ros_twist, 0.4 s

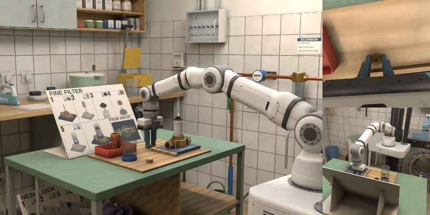R 797 74 23, 0 -1 -100, 11 -99 1, 23. Camera -574 1091 441, 78 -61 -15, -62 -79 0

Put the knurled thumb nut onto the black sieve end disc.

twist: {linear: {x: -0.020, y: -0.014, z: 0.142}, angular: {x: 0.00, y: 0.00, z: 1.13}}
gripper: {position: 0.000}
